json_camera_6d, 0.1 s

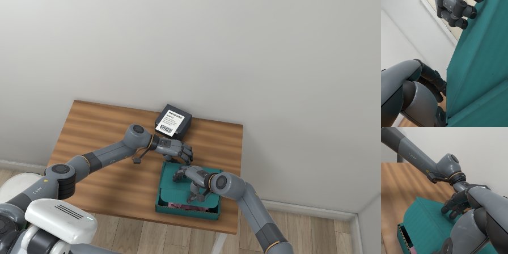R -24 214 1311, -41 60 69, -47 -79 41, 73, tips 17 2 123, 28 91 125, 6 92 125, -17 92 121. L -28 141 1481, 46 59 66, -88 18 45, 25, tips 17 -26 123, 25 -67 125, 6 -68 125, -14 -68 121. Base. Camera 1323, 8 -59 -81
{"right": {"position": [-0.024, 0.214, 1.311], "rotation": [-0.784, 0.152, -0.602, -0.466, -0.785, 0.408], "gripper": 0.073, "thumb": [0.017, 0.002, 0.123], "index": [0.028, 0.091, 0.125], "middle": [0.006, 0.092, 0.125], "ring": [-0.017, 0.092, 0.121]}, "left": {"position": [-0.028, 0.141, 1.481], "rotation": [-0.142, 0.788, -0.599, -0.876, 0.182, 0.447], "gripper": 0.025, "thumb": [0.017, -0.026, 0.123], "index": [0.025, -0.067, 0.125], "middle": [0.006, -0.068, 0.125], "ring": [-0.014, -0.068, 0.121]}, "base": [0.000, 0.000, 0.000]}

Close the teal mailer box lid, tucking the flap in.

{"right": {"position": [-0.024, 0.216, 1.318], "rotation": [-0.786, 0.172, -0.594, -0.464, -0.800, 0.381], "gripper": 0.058, "thumb": [0.014, 0.007, 0.123], "index": [0.028, 0.090, 0.125], "middle": [0.006, 0.092, 0.125], "ring": [-0.016, 0.091, 0.121]}, "left": {"position": [-0.028, 0.141, 1.482], "rotation": [-0.145, 0.788, -0.599, -0.876, 0.180, 0.448], "gripper": 0.026, "thumb": [0.017, -0.026, 0.123], "index": [0.025, -0.068, 0.125], "middle": [0.006, -0.068, 0.125], "ring": [-0.014, -0.068, 0.121]}, "base": [0.000, 0.000, 0.000]}
